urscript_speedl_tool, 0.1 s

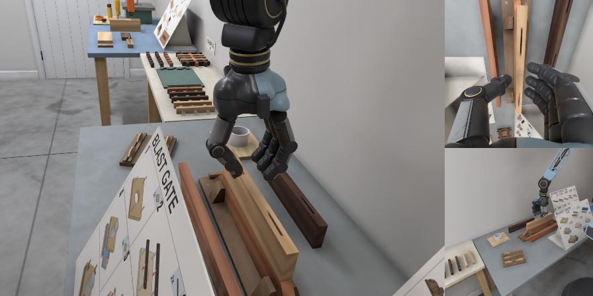R 74 322 509, 12 99 4, 95 -13 27, 26, tips 0 -26 176, 30 24 178, 0 24 178, -30 24 178. Camera 1305, 4 50 86, 100 -8 0

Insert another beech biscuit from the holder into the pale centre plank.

speedl(in_tool([0.182, -0.108, 0.011, 0.01, -0.01, 0.19]), a=5)
rq_move(210)
set_thumb([0.000, 0.000, 0.000])
set_index([0.000, 0.000, 0.000])
set_middle([0.000, 0.000, 0.000])
set_ring([0.000, 0.000, 0.000])
